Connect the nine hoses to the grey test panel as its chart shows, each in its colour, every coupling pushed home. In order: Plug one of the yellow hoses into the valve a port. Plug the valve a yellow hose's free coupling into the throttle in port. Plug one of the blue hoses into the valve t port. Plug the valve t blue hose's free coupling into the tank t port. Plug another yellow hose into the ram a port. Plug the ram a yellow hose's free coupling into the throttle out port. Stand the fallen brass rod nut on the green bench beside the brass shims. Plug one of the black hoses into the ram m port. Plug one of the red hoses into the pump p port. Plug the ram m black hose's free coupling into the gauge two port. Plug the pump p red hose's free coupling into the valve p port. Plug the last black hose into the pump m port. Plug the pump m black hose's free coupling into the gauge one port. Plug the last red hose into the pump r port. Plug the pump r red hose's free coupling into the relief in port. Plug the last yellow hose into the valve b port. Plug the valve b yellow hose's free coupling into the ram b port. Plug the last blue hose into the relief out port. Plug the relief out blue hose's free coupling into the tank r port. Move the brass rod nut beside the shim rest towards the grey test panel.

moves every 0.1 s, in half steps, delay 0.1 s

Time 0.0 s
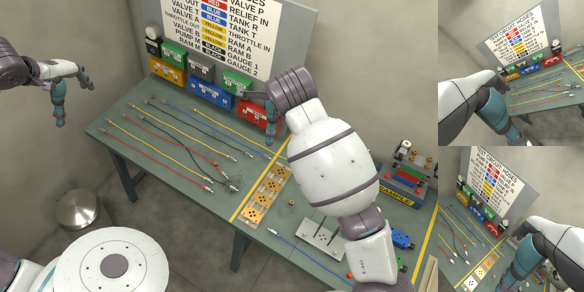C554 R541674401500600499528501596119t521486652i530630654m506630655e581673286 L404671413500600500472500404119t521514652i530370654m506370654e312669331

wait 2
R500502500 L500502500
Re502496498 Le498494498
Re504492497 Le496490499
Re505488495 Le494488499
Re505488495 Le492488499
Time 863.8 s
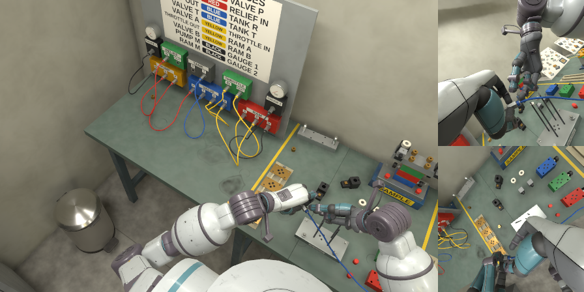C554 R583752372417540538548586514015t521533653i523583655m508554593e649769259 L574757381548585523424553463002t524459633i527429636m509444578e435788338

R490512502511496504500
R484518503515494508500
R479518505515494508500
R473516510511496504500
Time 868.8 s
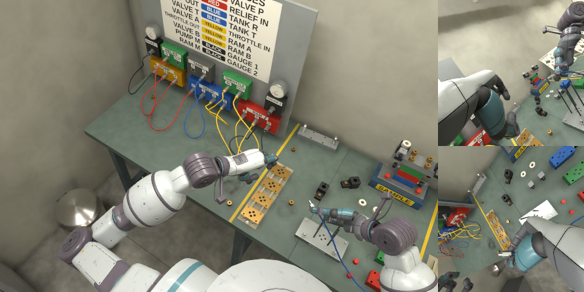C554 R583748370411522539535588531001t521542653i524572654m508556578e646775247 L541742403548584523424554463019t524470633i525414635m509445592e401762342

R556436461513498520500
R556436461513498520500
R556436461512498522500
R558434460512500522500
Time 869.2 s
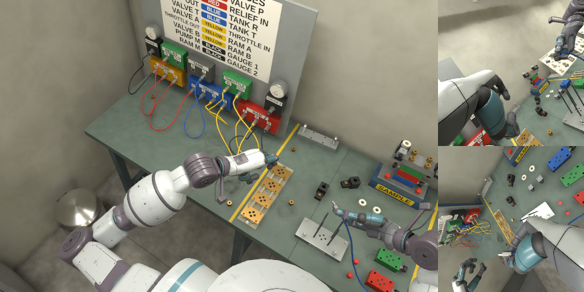C554 R596734361408505539522589539001t521542653i524572654m508556578e650774236 L541742403548585523424553462019t524470633i525414635m509445592e401762342

R556436461513500520500
R557436463513498520500
R557436463511498520500e497504482
R557436463511498520500
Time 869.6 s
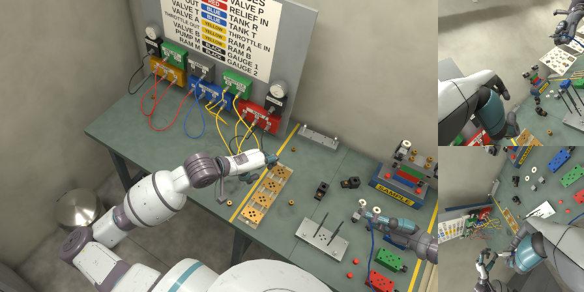C554 R608719353409488539508588547001t521542653i524572654m508556578e651773229 L541742403548585523424553462019t524470633i525414635m509445592e401762343

R555438463513498520500
R555440463513498518500
R555442463511498517500
R553442463508498515500
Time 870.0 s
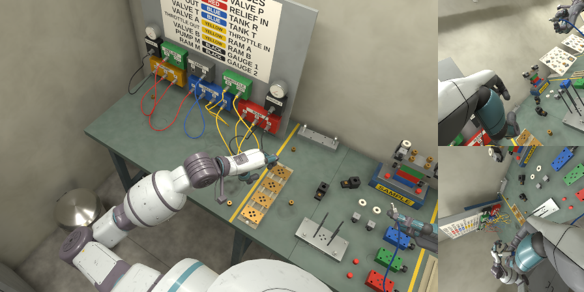C554 R619706346411473537497584554001t521542653i524572654m508556578e651773226 L541742403548585523424553462019t524470633i525414635m509445592e401762343

R553446463508498513500e506494499
R551448463506500511500e506492501
R551452465506500509500t506522492
R549452466505498507500
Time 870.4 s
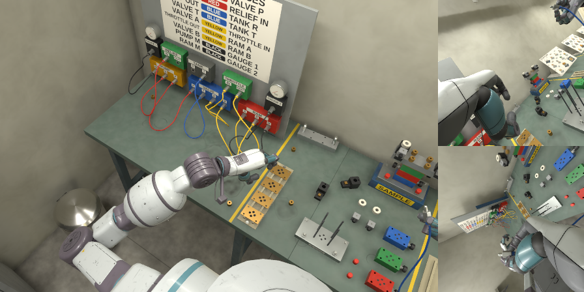C554 R633692337414461535488580559001t521542653i524572654m508556578e653771225 L541742403548585523424553462019t524470633i525414635m509445592e401762343

R549456466503498508500
R550456468503500506500
R548460468503500504500
R546462468
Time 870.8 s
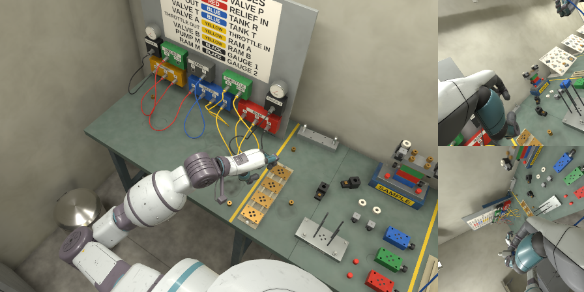C554 R644682329416456533484578561001t522542653i524572654m508556578e657767224 L541742403548585523424553462019t524470633i525414635m509445592e401762342

R546462468e518478499
R546462468
R544466469
R546464468
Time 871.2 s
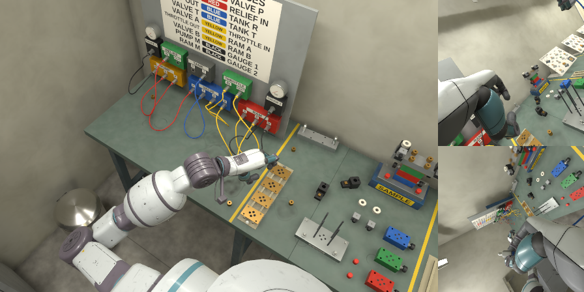C554 R654674323417456533483577561001t522542653i524572654m508556578e661761223 L541742403548585523424553462019t524470633i525414635m509445592e401762342

R544462469
R542462471
R540458473
R537452476
